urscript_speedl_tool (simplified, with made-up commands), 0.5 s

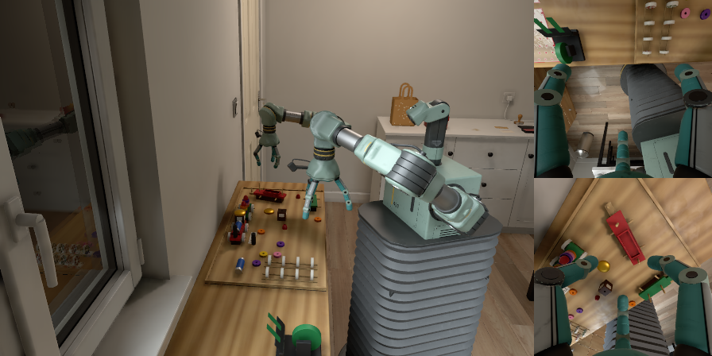R 8 708 1866, 0 100 0, 99 0 15, 76, tips 0 -46 147, 40 23 147, -40 23 147. L 159 563 1133, -1 100 0, -37 0 93, 142, tips 0 82 147, 71 -41 147, -71 -41 147. Base. Camera 1697, 0 39 92, 100 0 0

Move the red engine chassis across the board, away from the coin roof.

right: speedl(in_tool([0.002, -0.005, 0.004, 0.00, 0.00, 0.00]), a=5)
right: rq_move(118)
right: set_thumb([0.000, 0.000, 0.000])
right: set_index([0.000, 0.000, 0.000])
right: set_middle([0.000, 0.000, 0.000])
left: speedl(in_tool([0.005, 0.004, 0.002, 0.00, -0.01, 0.00]), a=5)
left: rq_move(0)
left: set_thumb([0.000, 0.000, 0.000])
left: set_index([0.000, 0.000, 0.000])
left: set_middle([0.000, 0.000, 0.000])
set_base([0.001, -0.001, 0.000])
